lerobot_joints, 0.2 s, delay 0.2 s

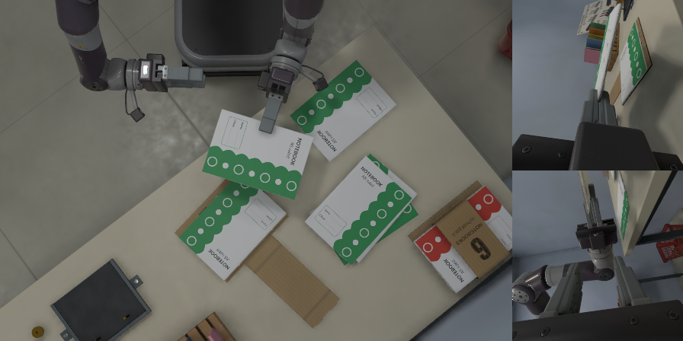R joints 12 51 26 86 -98 -93 -73, 468 -53 96, 7 100 0, 0 0 -100, 43. L joints -5 48 21 112 -14 -92 -90, 579 93 96, 95 -32 0, 0 0 -100, 3. Torso joints 667. Base. Camera 812 63 1362, -11 0 -99, 2 100 0
{"right_j1.pos": 12.5, "right_j2.pos": 50.7, "right_j3.pos": 25.6, "right_j4.pos": 86.2, "right_j5.pos": -98.1, "right_j6.pos": -92.7, "right_j7.pos": -72.7, "right_grip.pos": 46, "left_j1.pos": -4.6, "left_j2.pos": 48.4, "left_j3.pos": 20.8, "left_j4.pos": 112.4, "left_j5.pos": -13.9, "left_j6.pos": -91.5, "left_j7.pos": -90.2, "left_grip.pos": 3, "t1.pos": 666.8, "forward.pos": 0.0, "left.pos": 0.0, "turn_left.pos": 0.0}

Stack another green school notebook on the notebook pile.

{"right_j1.pos": 12.5, "right_j2.pos": 50.7, "right_j3.pos": 25.6, "right_j4.pos": 86.2, "right_j5.pos": -98.1, "right_j6.pos": -92.7, "right_j7.pos": -72.7, "right_grip.pos": 46, "left_j1.pos": 13.6, "left_j2.pos": 51.4, "left_j3.pos": 17.8, "left_j4.pos": 105.1, "left_j5.pos": -58.1, "left_j6.pos": -87.5, "left_j7.pos": -84.5, "left_grip.pos": 0, "t1.pos": 666.8, "forward.pos": 0.1, "left.pos": -0.1, "turn_left.pos": 0.0}
